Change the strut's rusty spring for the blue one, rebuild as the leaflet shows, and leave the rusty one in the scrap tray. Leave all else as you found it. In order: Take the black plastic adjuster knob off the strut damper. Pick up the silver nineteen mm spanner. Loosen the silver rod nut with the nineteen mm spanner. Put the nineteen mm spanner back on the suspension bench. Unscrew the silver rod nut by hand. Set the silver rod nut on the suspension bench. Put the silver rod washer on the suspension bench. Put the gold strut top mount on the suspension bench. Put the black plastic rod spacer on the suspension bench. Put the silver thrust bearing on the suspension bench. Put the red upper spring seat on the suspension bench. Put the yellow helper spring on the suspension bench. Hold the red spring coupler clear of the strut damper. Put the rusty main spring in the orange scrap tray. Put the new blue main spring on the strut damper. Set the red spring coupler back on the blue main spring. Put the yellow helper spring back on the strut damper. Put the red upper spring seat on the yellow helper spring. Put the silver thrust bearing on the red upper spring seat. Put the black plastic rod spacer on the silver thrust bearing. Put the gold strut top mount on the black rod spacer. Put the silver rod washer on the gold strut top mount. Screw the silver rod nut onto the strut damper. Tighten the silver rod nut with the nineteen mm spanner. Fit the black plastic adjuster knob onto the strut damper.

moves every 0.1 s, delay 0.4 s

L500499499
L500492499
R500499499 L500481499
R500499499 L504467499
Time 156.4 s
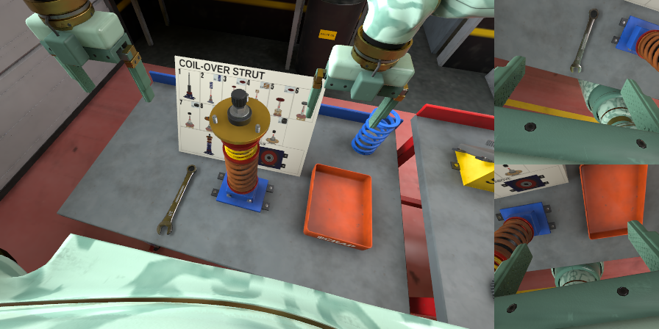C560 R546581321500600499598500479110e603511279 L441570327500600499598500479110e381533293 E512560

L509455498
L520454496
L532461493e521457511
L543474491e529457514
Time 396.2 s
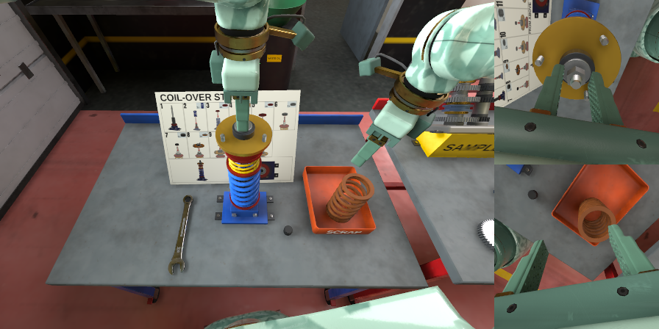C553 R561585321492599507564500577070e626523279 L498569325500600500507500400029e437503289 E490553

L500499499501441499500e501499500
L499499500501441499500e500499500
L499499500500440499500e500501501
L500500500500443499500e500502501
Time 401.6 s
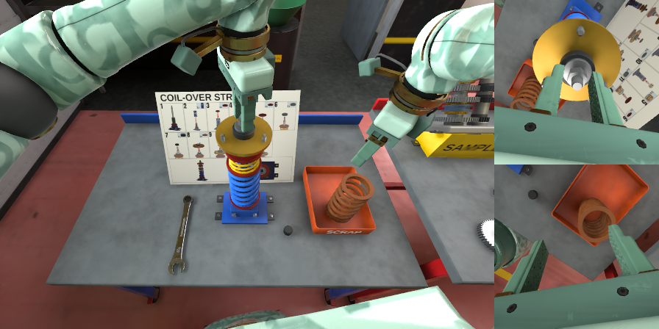C553 R561585321492599507564500577070e626523279 L498569325500600500459500591029e436533296 E490553

L500499499500441499500
L500499500500441499500
L500499500500441500500
L500499499500441500500
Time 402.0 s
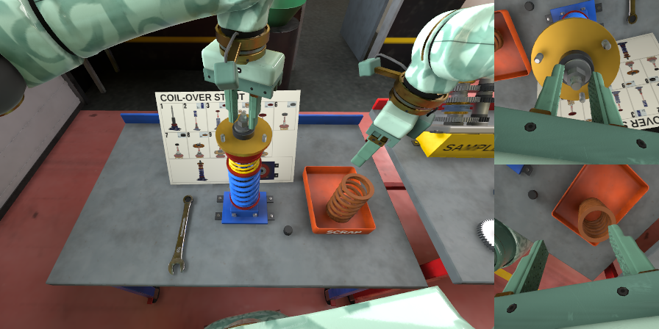C553 R561585321492599507564500577070e626523279 L498569325500600500405500532029e434524295 E490553

L500499499501441500500
L500499499501442499500
L500499500501442499500
L500499500500441499500
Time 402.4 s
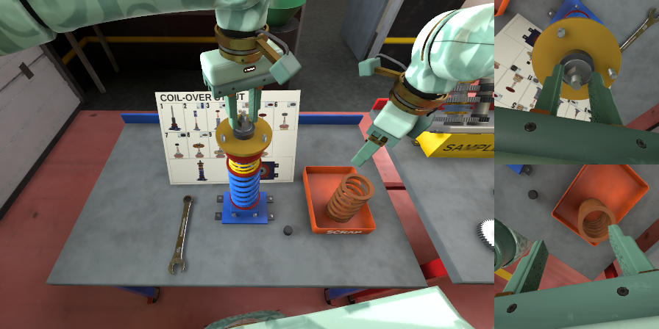C553 R561585321492599507564500577070e626523279 L498569325500600499415500448029e434514293 E490553

L500499500500441499500
L500499500500441499500
L500499499500441499500e505492496
L500499499500441500500e502500500
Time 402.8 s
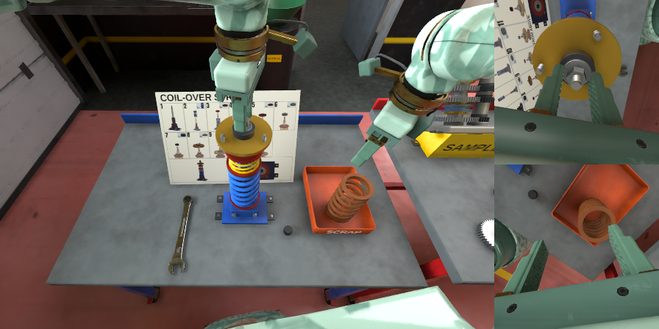C553 R561585321492599507564500577070e626523279 L499569325500600501495501400029e437503289 E490553

L499500500500441499500e499502501
L499500500501441499500e499501501
L500500500501441499500e500500500
L500499499500441499500e500500500
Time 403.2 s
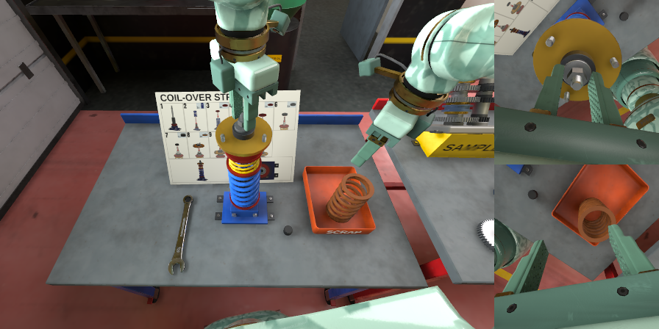C553 R561585321492599507564500577070e626523279 L499569325500600500566500425029e439498287 E490553

L500499499500443499500e501501501
L500499500500453500500e501500500
L500500500500466500471e500502501
L500500500500482500500
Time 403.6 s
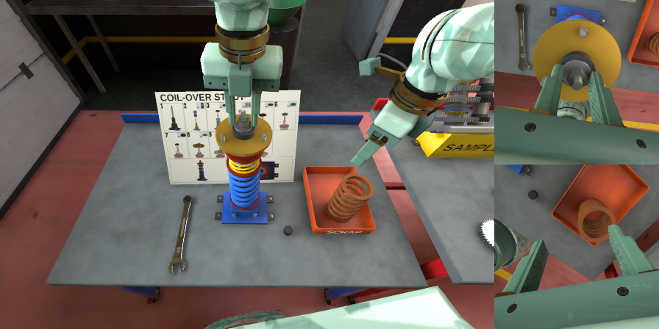C553 R561585321492599507564500577070e626523279 L499569325500600501599500513029e439498287 E490553

L500500500
L500500500500499499500
L500500500500502499500
L500500500500512500500
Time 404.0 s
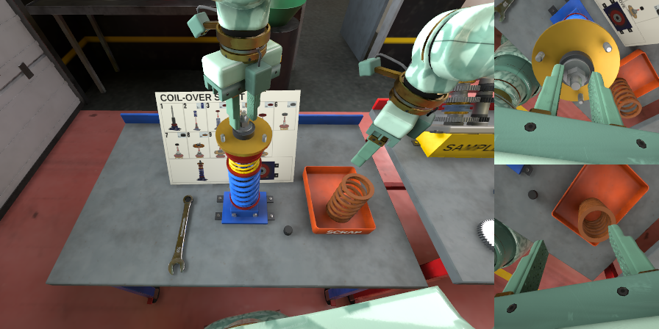C553 R561585321492599507564500577070e626523279 L498569325499600500576501565019e440499287 E490553

L501500500500525500500
L501500499500541500500
L501500499500553500500
L501500499500558500500
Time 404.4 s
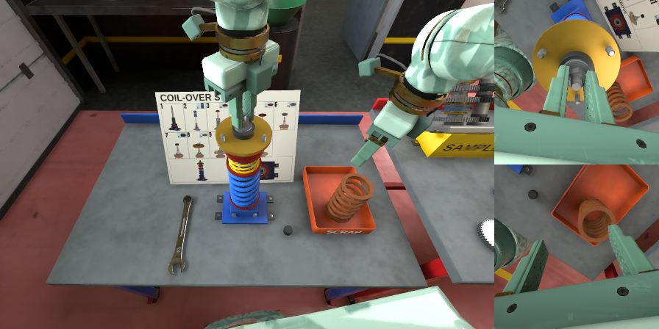C553 R561585321492599507564500577070e626523279 L498569325499600500572500569018e439499287 E490553

L500500499500560501500
L500500498499560501500
L500500498499560501500
L500500498499560501500
